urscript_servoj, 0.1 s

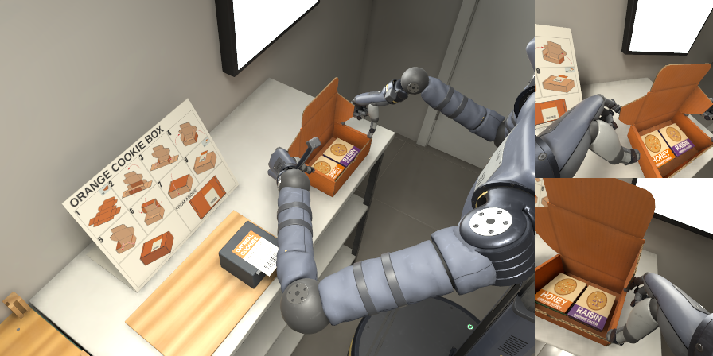R joints 1 27 0 116 34 -72 25, 493 -250 935, 5 34 -94, 100 -9 2, 53, tips 16 0 124, 16 92 126, 6 44 74, -10 40 66, -21 39 60. L joints 60 40 -81 100 55 -28 72, 550 6 991, -12 -70 -71, -98 17 -1, 48, tips 15 -4 125, 15 -90 126, 6 -44 74, -10 -40 66, -21 -39 59. Torso joints 793. Base. Camera 156 757 1962, 35 -53 -78, -85 -53 -2
servoj([0.0119, 0.4716, 0.0038, 2.0270, 0.6004, -1.2512, 0.4335]) # right
rq_move(114) # right
set_thumb([0.016, 0.000, 0.124]) # right
set_index([0.016, 0.092, 0.126]) # right
set_middle([0.006, 0.044, 0.074]) # right
set_ring([-0.010, 0.040, 0.066]) # right
set_little([-0.021, 0.039, 0.060]) # right
servoj([1.0440, 0.7007, -1.4152, 1.7371, 0.9542, -0.4863, 1.2508]) # left
rq_move(128) # left
set_thumb([0.015, -0.004, 0.125]) # left
set_index([0.015, -0.090, 0.126]) # left
set_middle([0.006, -0.044, 0.074]) # left
set_ring([-0.010, -0.040, 0.066]) # left
set_little([-0.021, -0.039, 0.059]) # left
set_torso([0.793])
set_base([0.000, 0.000, 0.0000])

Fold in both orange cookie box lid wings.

servoj([0.0161, 0.4680, -0.0054, 2.0044, 0.5993, -1.2530, 0.4300]) # right
rq_move(115) # right
set_thumb([0.015, 0.001, 0.124]) # right
set_index([0.015, 0.093, 0.125]) # right
set_middle([0.006, 0.044, 0.073]) # right
servoj([1.0233, 0.7266, -1.4100, 1.7981, 0.9147, -0.4966, 1.2571]) # left
rq_move(130) # left
set_index([0.016, -0.090, 0.126]) # left
set_base([0.000, 0.000, 0.0004])
